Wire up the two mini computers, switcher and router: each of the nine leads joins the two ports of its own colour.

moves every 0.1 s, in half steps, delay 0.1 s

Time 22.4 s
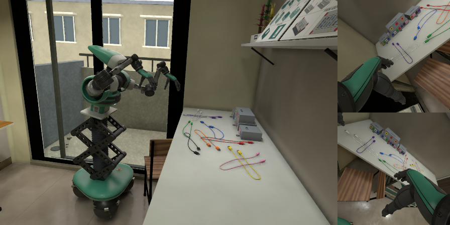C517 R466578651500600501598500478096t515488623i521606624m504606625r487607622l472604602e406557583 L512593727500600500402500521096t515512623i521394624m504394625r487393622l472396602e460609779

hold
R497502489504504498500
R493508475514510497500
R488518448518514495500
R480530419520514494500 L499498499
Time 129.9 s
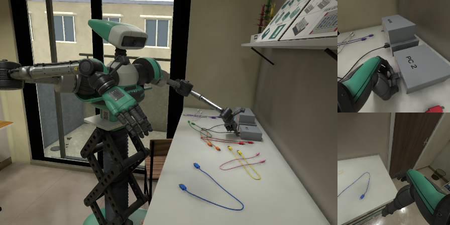C517 R479563418538588528561500420096t515488623i521606624m504606625r487607622l472604602e364535442 L622639601549587495489501401004t516467606i518441608m506455563r490457556l478458551e531571625

L506498500497500500500
L507496498489500500500
L507498498490500502500
L507502498497500500500
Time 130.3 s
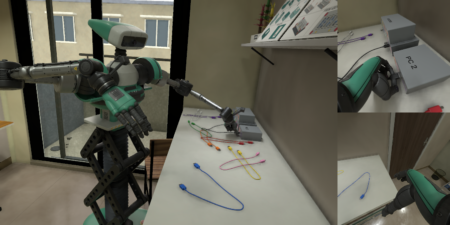C517 R479563418538588528561500420096t515488623i521606624m504606625r487607622l472604602e364535442 L622639602549587492488498401004t516467606i518441608m506455563r490457556l478458551e531571625

L508500497504500498500
L508498497508498500500
hold
L508500497500500500500t505483490
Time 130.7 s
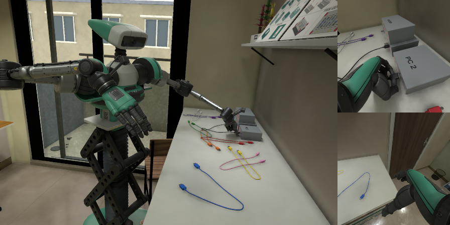C517 R479563418538588528561500420096t515488623i521606624m504606625r487607622l472604602e364535442 L623639601549587496489501401004t516467606i518441608m506455563r490457556l478458551e531571624

hold
hold
hold
hold
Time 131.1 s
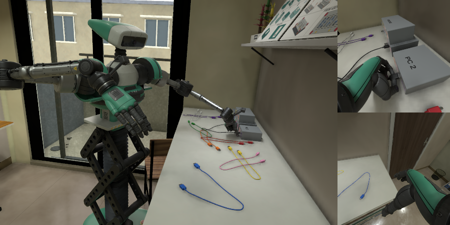C517 R478563418538588528561500420096t515488623i521606624m504606625r487607622l472604602e364535442 L623639601549587495489500401004t516467606i518441608m506455563r490457556l478458551e531572624

hold
hold
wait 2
L507502498e504496496
L510502498e505496494
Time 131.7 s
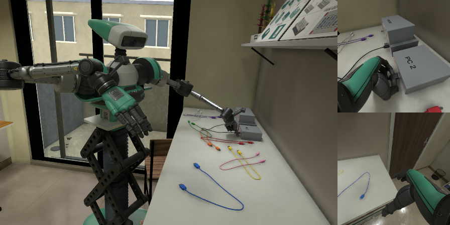C517 R479563418538588528561500420096t515488623i521606624m504606625r487607622l472604602e364535442 L623639601549587495489501401004t516467606i518441608m506455563r490457556l478458551e531572624

L510500498
L511498497
L511500497
L513502498
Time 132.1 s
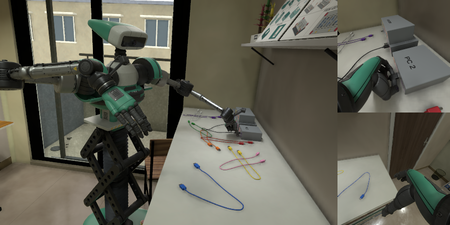C517 R478563418538588528561500420096t515488623i521606624m504606625r487607622l472604602e364535442 L624639601549587495489501401004t516467606i518441608m506455563r490457556l478458551e532571623

hold
L510498498
L510498498
L510500498t505484492i504517490
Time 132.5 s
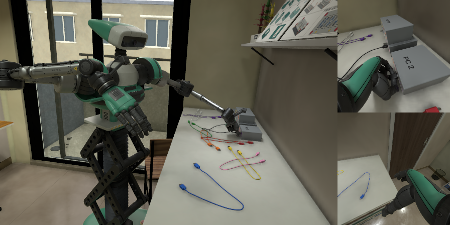C517 R479563418538588528561500420096t515488623i521606624m504606625r487607622l472604602e364535442 L624639601549587495489500401003t516466605i518441608m506455563r490457556l478458551e532571622

hold
hold
L511500497
hold
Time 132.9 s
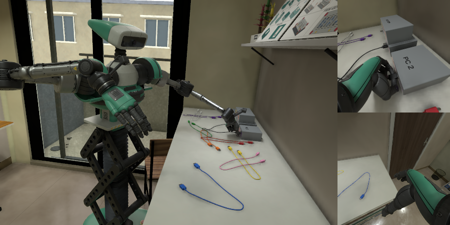C517 R478563418538588528561500420096t515488623i521606624m504606625r487607622l472604602e364535442 L625639601549587495489500401003t516466605i518441609m506455563r490457556l478458551e532571622

L511498497
hold
hold
hold
L507498498t503491496i502510495
